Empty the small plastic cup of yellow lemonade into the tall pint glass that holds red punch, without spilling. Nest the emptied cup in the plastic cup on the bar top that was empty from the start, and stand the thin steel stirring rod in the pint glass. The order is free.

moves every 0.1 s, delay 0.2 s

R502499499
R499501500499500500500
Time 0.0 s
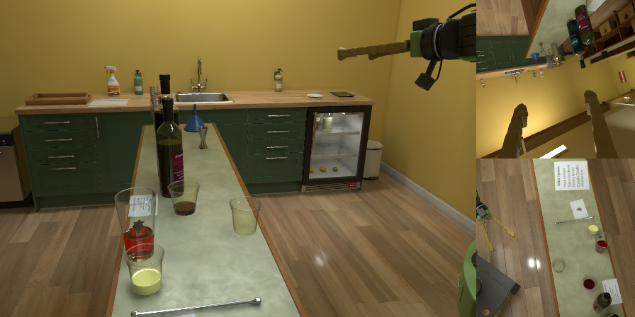C520 R566519474441518579420496441096e737495479

R495503505497500501500
R490507512493501503500
R484512519488501504500
R477517526485501505500
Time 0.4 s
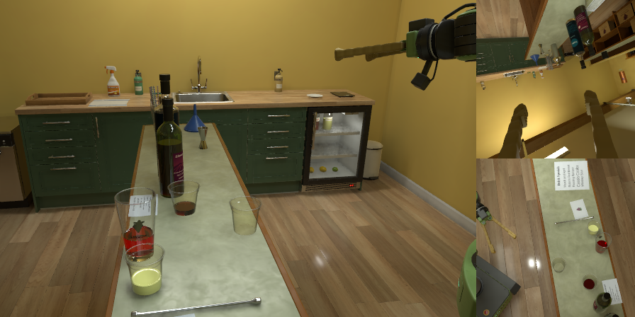C520 R564520477441521578419491441096e737495476

R472520532482501506500
R469522534480502507500
R468523533478503507500
R467524532477504507500
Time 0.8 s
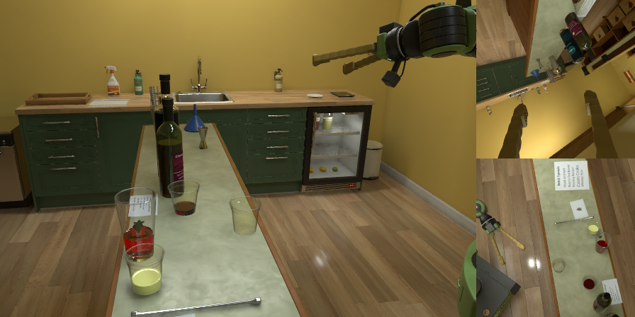C520 R552529490440535572420471448096e735491462

R466525530476504508500
R464526526476505508500
R464526521475507508500
R464526515474508507500
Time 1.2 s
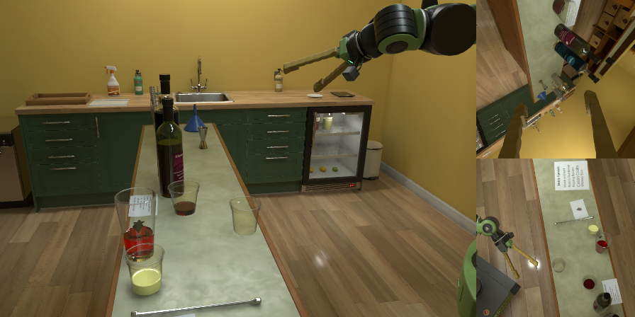C520 R537540503440551561422447467096e721486451

R464527509474508507500
R465527502474509507500
R466527495474510507500
R467526487474510507500
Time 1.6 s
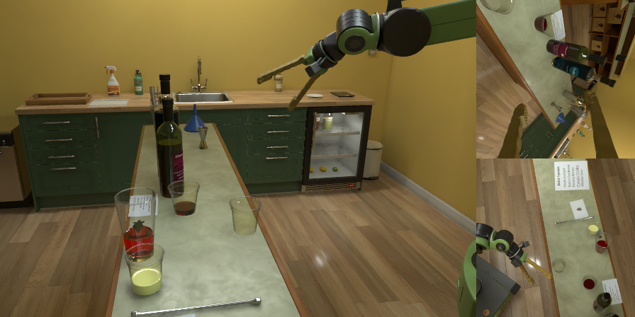C520 R521552508440565547426433500096e702482450

R468525480474510506500
R469524473475511505500
R470525467475511505500
R473523462476511504500
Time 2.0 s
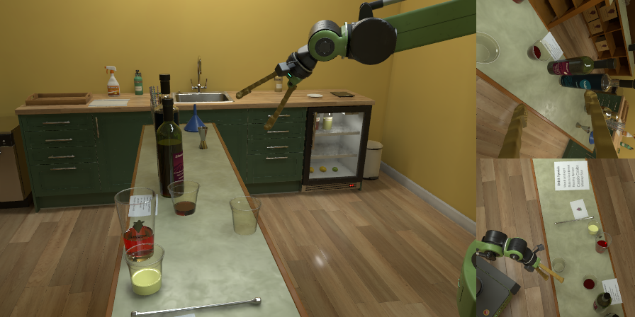C520 R507563501440574530435433536096e686480452

R475522458477511504500
R476521455478511503500
R477520453479510503500
R479519453480510503500
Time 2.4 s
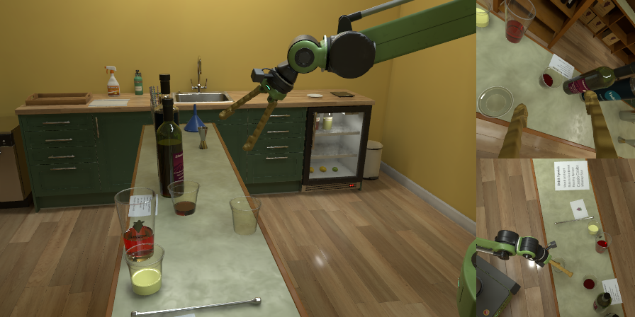C520 R494575482439578513450449570096e674481454

R481518451481509502500
R482517450482509502500
R482517450482509502500
R483516450482509501500
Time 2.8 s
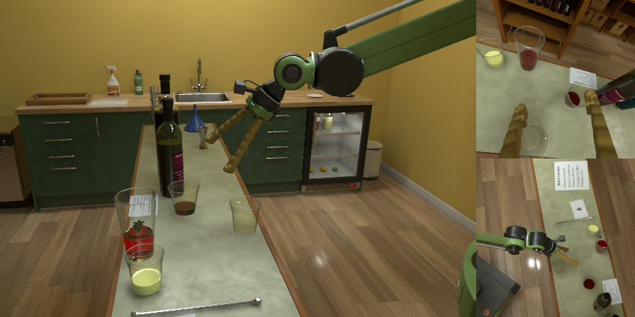C520 R487582465437578503461466586096e664482454

R483516450483509501500
R484516449484508501500
R485516449486507501500
R485516449489505500500
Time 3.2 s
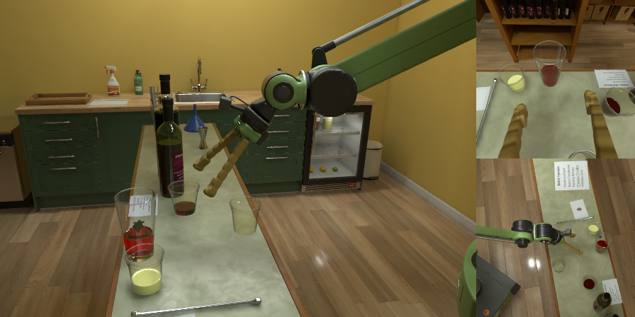C520 R479590444436576493474487596096e654484451

R485516450492504500500
R486516453495502500500
R489514459
R492510468499500500500
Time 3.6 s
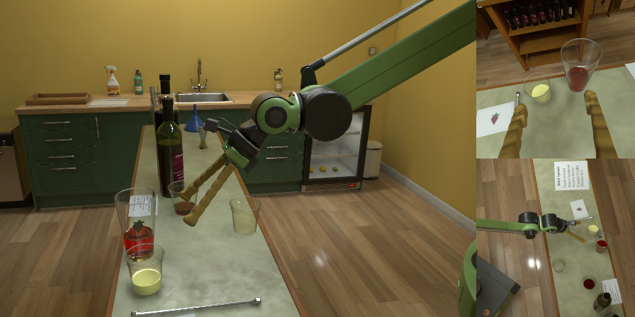C520 R472597424435575488481499598096e644487447

R494506478
R497503488
hold
hold
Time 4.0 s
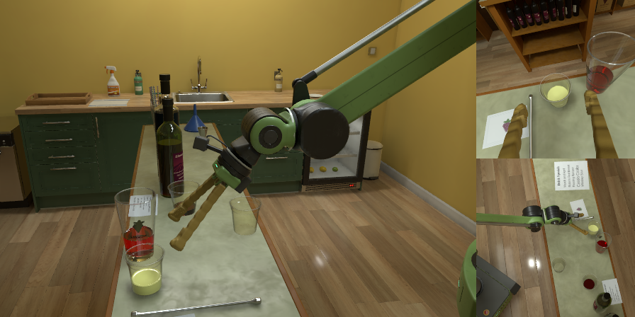C520 R469601414435575488481500598096e639489443

hold
hold
hold
hold
R502498498
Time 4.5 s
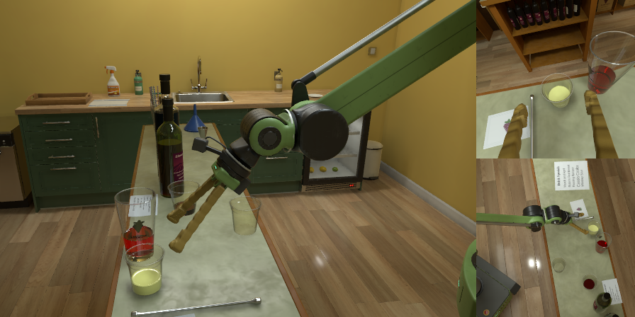C520 R469601414435575487481500598096e639489443

hold
R502498498
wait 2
R499501499499500502500
R496504499499500504500
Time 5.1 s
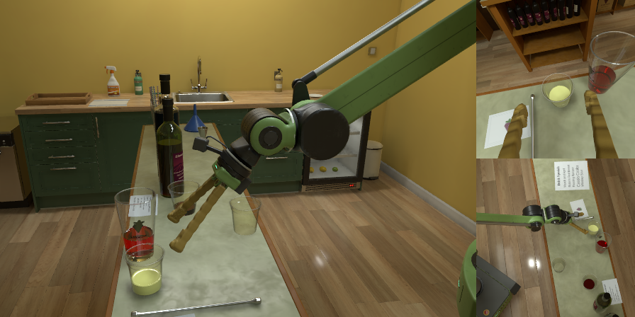C520 R469600413435575487481500598096e639489443

R492508498499500507500
R488511497498500510500
R484515497497500513500
R482517497497500514500
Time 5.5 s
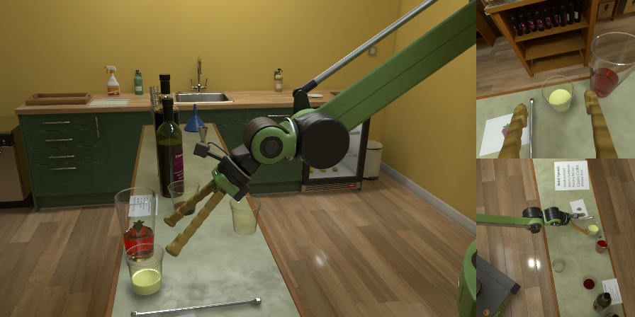C520 R466604413428568485480500598096e636490443

R483517497498500512500
R485515497498500510500
R487512497499501507500
R490509497
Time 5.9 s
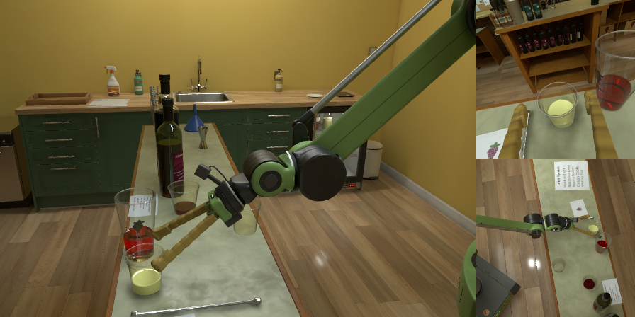C520 R458611412417553483480500598096e626495441

R494506497500500501500
R497503498
R499501499
hold
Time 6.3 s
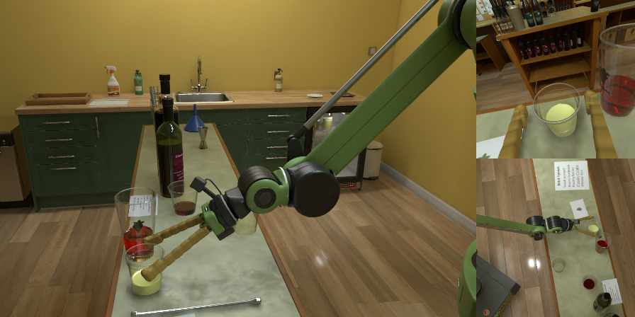C520 R455614412415550483481500598096e621498440

hold
R501499499500500500475
hold
hold
hold
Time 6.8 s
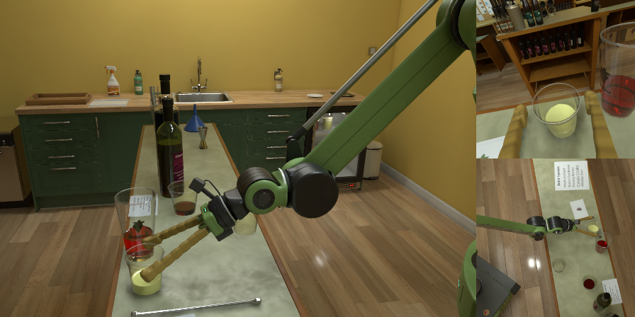C520 R455614412415550483480500598094e621498440

hold
hold
hold
hold
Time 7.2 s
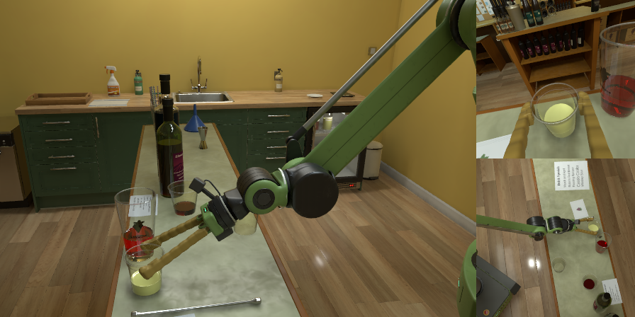C520 R455614412415550483480500598072e621498440

R501499498500500500495
hold
hold
hold
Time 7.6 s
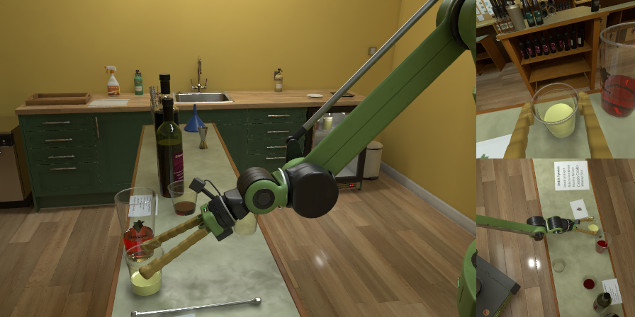C520 R455614412415550483480500598072e621498440

hold
hold
hold
R501499499500500500496
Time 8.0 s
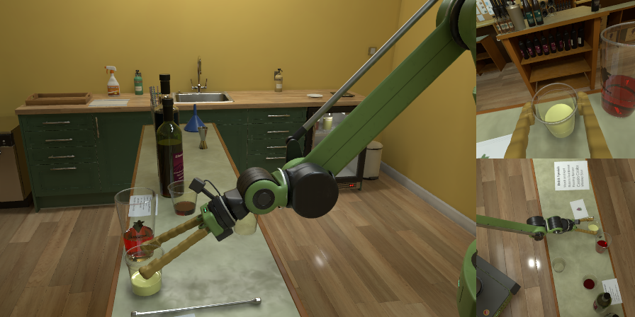C520 R455614411415550483480500598069e621498440

R501499499500500500508
hold
hold
hold
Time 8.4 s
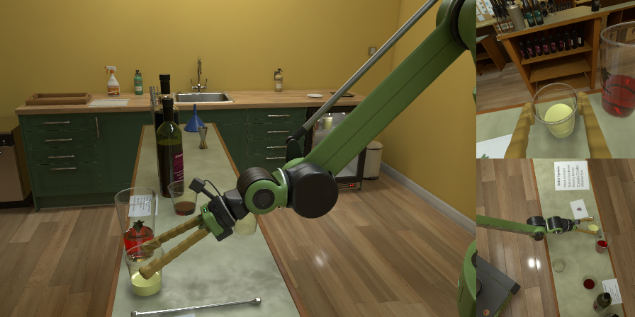C520 R455615412415550483480501598069e621498440

hold
R501493499500501500500
R501486499
R502478499498504499500
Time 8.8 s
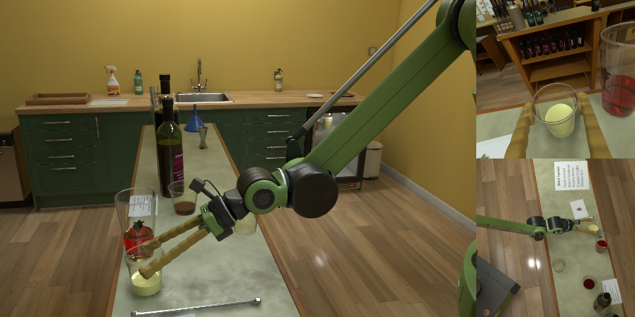C520 R455614412415550483480501598070e622498440

R501473500497507499500
R500469500495510498500
R500467500493513498500
R499468501492515497500
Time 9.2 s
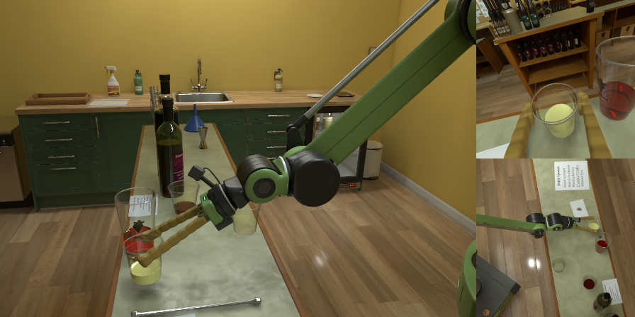C520 R455605412415551487487504599070e628494440

R499470501491516497500
R498471501491517497500
R498471502491517497500
R496472503491517497500
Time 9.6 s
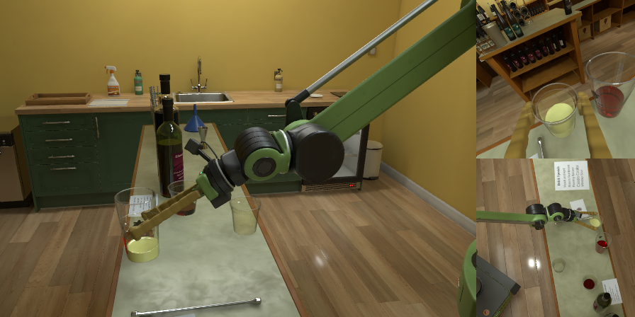C520 R454592413417555499510516598070e634492440

R494473504491517497500
R492476505491517497500
R490480508491517497500
R488488511491516497500
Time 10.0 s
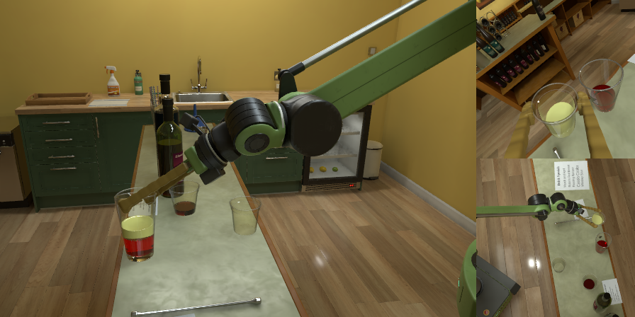C520 R451581415421560512534528590070e634492438

R488495513491516496500
R490502514492515497500
R493506513493513497500
R497507509495509498500
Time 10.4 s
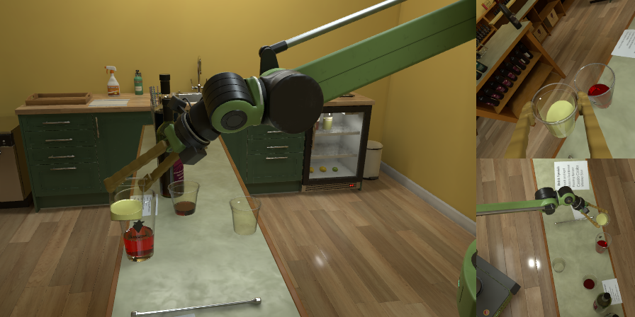C520 R446577420429567521556536575070e628495437

R499505505497506499500
R500502502
R501500500
hold
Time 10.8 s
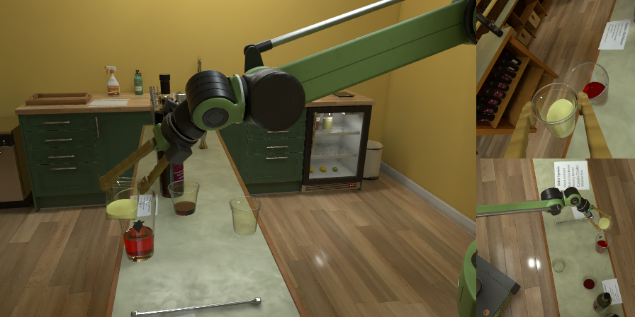C520 R444580424433570525565540565070e625496437

hold
R501499500498500500500
R501498501495500500500
R501498503491500500500
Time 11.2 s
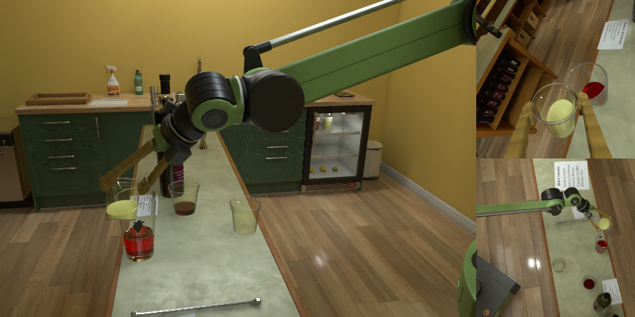C520 R444581424433570524565540564070e625496437

R501499504488500501500
R501500505485500501500
R501499505483500501500
R501499505483500501500
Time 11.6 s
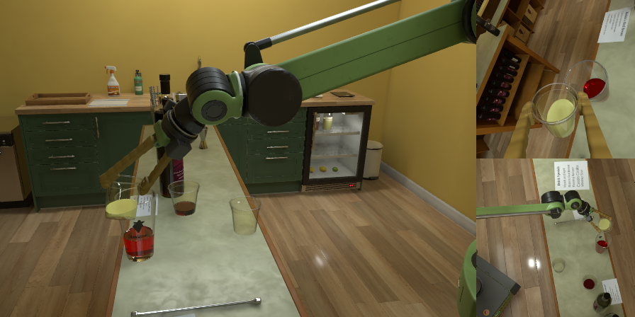C520 R444581425433572515565549558070e626495441

R501499505484499501500
R502498504486499501500
R502498504487500501500
R501498502488500501500
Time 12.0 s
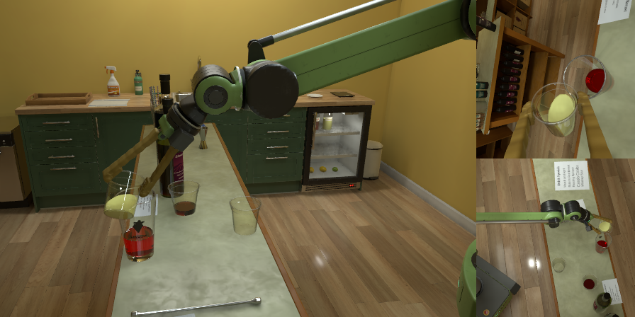C520 R444581428432573497564562545070e628494445

R501498502489500501500
R501498502490500500500
R502498502490500500500
R501498502490500501500
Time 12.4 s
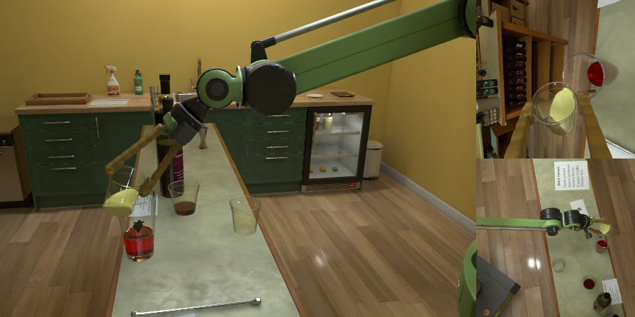C520 R444581429431571485563570534070e629493448

R501498502490500501500
R501498501491500501500
R501498502491500500500
R502498502490500500500
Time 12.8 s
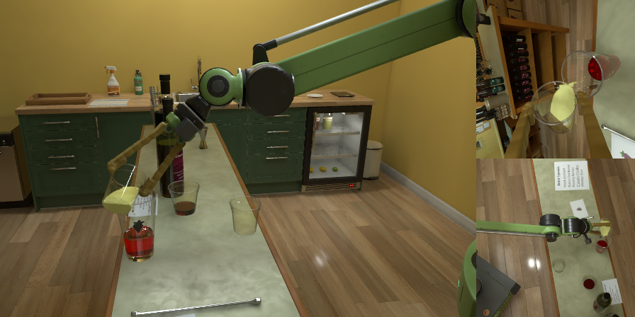C520 R444580431430567474563575522069e629493450

R502498502490500501500
R501498502490500501500
R501498502490500501500
R501498502490500500500
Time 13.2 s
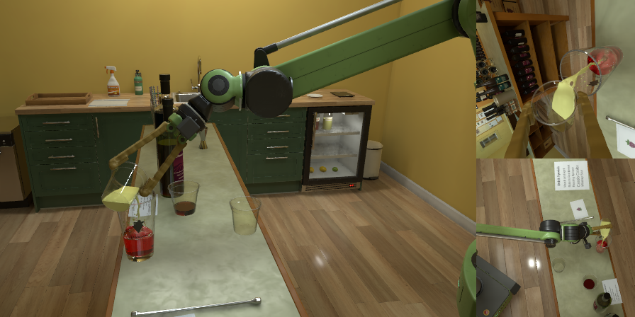C520 R444580432430562466562577513069e628493452

R501497503490500500500
R501497502489500501500
R501497502489500501500
R501497503488500501500
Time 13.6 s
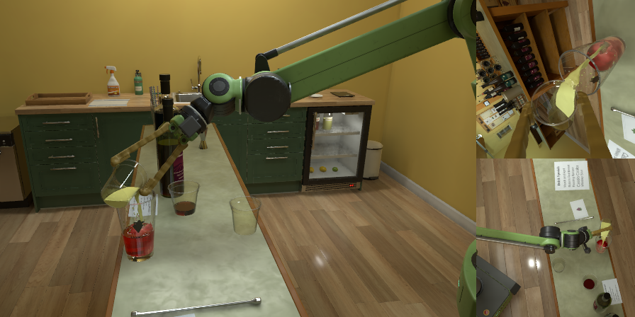C520 R444580433429556457562578501069e627494454

R502497503487499501500
R501497503486499501500
R501497503486500501500
R501497504486500501500
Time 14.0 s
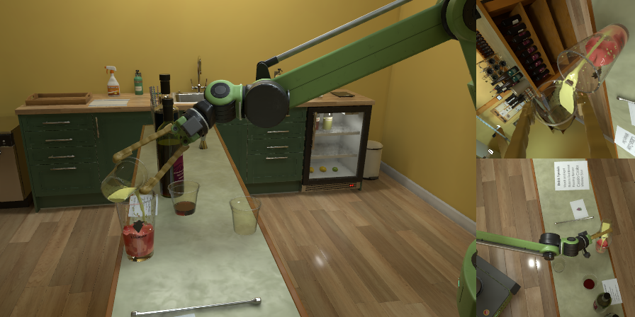C520 R444579435429547447561578487069e625495457

R502497503486500501500
R501498503487500501500
R501498503489500500500
R501499501492500500500
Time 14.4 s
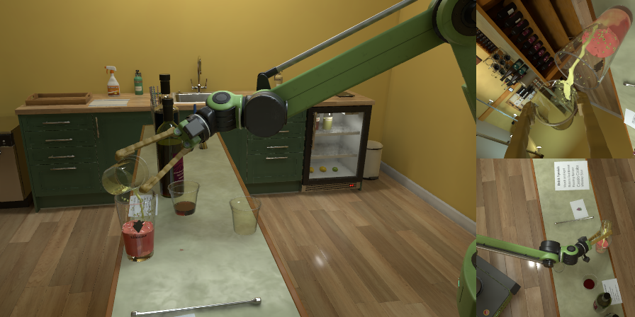C520 R445578437428534439560575471069e622497460

R501499500495500500500
R501498500
hold
hold
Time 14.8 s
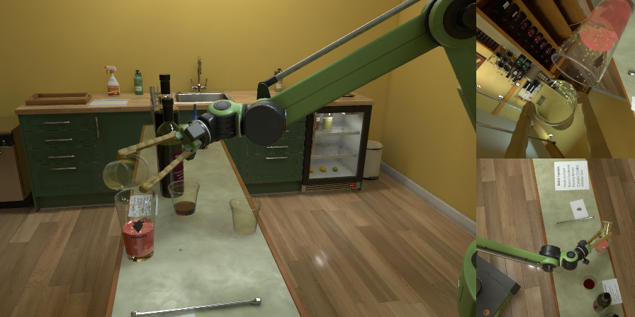C520 R444578437428527436560571463069e620498461

R501499499
hold
hold
R501499498502500500500
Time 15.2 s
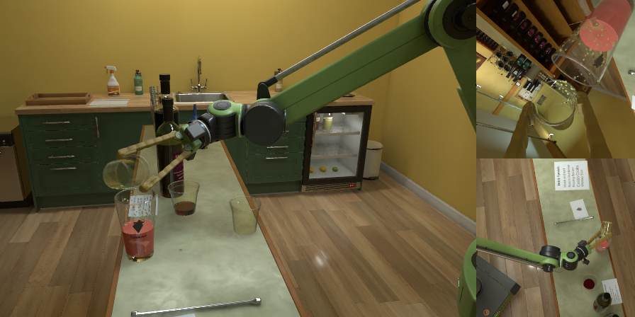C520 R445578438428528436560571463069e620498461

R501499497505500500500
R501499496510500500500
R501498495513500500500
R501499493517500499500
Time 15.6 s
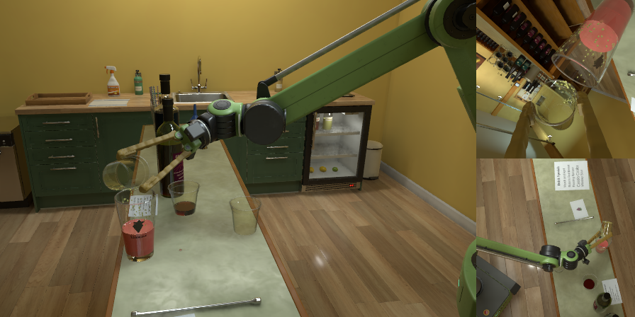C520 R444579437428531438560573467069e622497460

R501499493519500499500
R501499493520500499500
R501499493519500499500
R500499493519501499500
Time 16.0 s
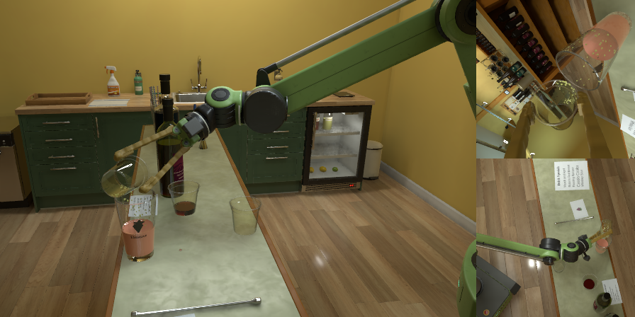C520 R444578435429546447561578486069e626495456

R501498493520501499500
R501497493520500499500
R501497493520500499500
R500497494520500499500
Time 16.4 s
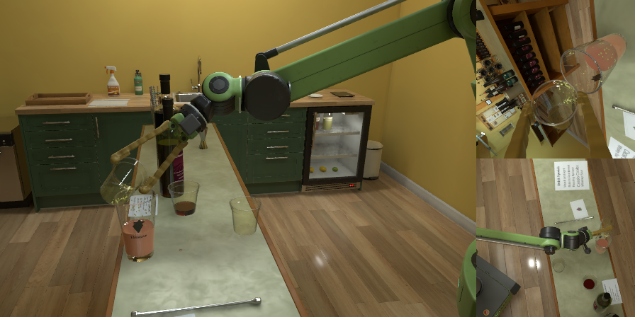C520 R444578432430560462562578508069e629493452

R502496493520501499500
R503494495520501499500
R506492498519501498500
R513488504519503497500
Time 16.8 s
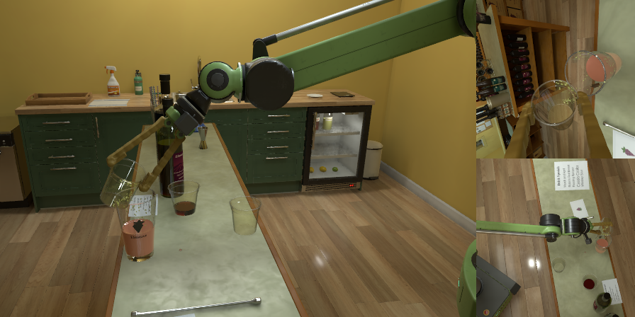C520 R444577430431570481564571530069e630492448

R520485510519504497500
R529484517519505497500
R535486522518507496500
R540490526518508495500
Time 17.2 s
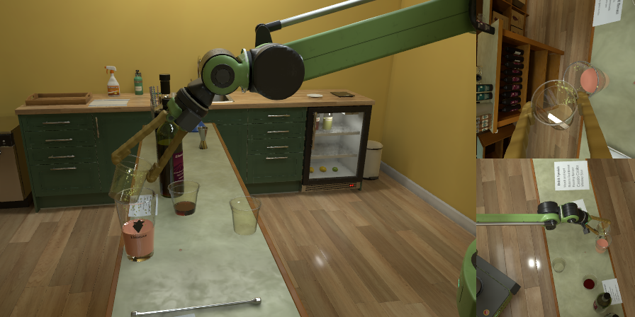C520 R450572433433574503567558545069e636490446

R542495527518508495500
R543500528518508495500
R544504529518508494500
R544508529519508494500
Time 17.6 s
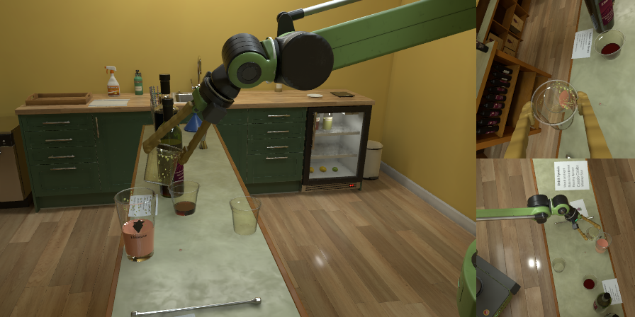C520 R466569444439574529575542551069e647486446

R544511528519508494500
R544514527518508494500
R542518527517508495500
R541524526517507495500
